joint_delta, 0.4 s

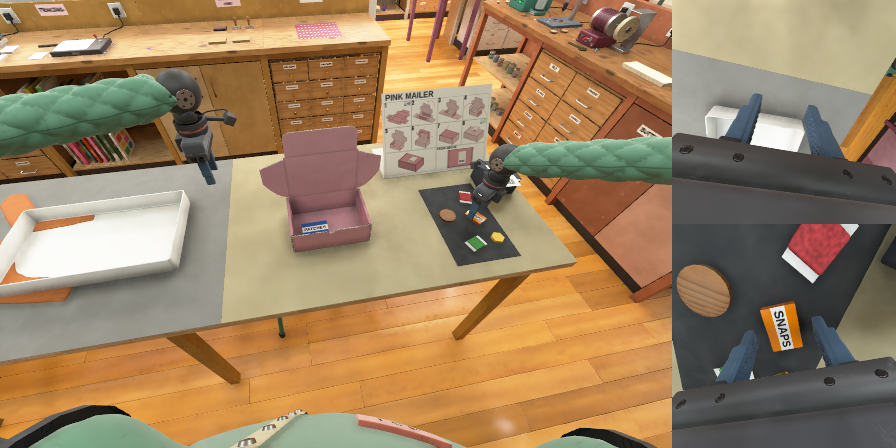R joints 90 52 -123 86 93 -56 -7, 808 -447 34, -1 1 -100, 64 -76 -1, 63. L joints 84 62 -91 111 87 -86 -28, 710 351 255, -4 -1 -100, -97 -22 4, 50. Torso joints 817. Base. Head 2 50. Camera 142 3 750, 63 3 -77, 4 -100 0

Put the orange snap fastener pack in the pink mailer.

R481493504487494514499500 L500501500501500500500500 B500500500
